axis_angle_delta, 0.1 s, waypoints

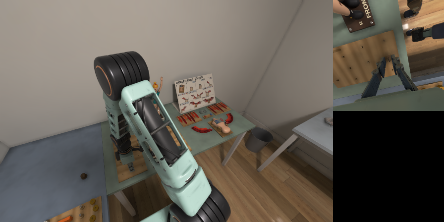R 397 146 46, -1 1 -100, -100 0 1, 21. Base. Camera -3 100 766, 70 -32 -64, -41 -91 0

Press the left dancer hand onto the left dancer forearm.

position: -0.1 0.0 -1.5; rotation: 0.27 -0.94 0.22 0.2
base: 0.0 0.0 0.0
